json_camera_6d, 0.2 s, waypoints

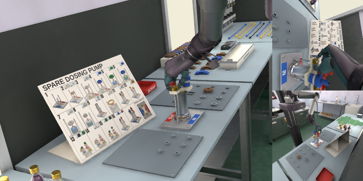R 142 -14 1238, -2 67 74, -95 21 -22, 11, tips 14 28 124, 15 65 125, 7 44 70, -10 40 62, -21 39 56. Base. Camera 1369, -13 -94 -32
{"arm": {"position": [0.142, -0.014, 1.238], "rotation": [0.303, 0.713, -0.633, -0.953, 0.211, -0.219], "gripper": 0.011, "thumb": [0.014, 0.028, 0.124], "index": [0.015, 0.065, 0.125], "middle": [0.007, 0.044, 0.070], "ring": [-0.010, 0.040, 0.062], "little": [-0.021, 0.039, 0.056]}, "base": [0.000, 0.000, 0.000]}

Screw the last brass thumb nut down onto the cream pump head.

{"arm": {"position": [0.141, -0.014, 1.238], "rotation": [-0.178, 0.774, -0.607, -0.949, 0.027, 0.313], "gripper": 0.000, "thumb": [0.017, 0.042, 0.121], "index": [0.017, 0.052, 0.121], "middle": [0.007, 0.044, 0.068], "ring": [-0.010, 0.040, 0.059], "little": [-0.020, 0.040, 0.054]}, "base": [0.000, 0.000, -0.001]}
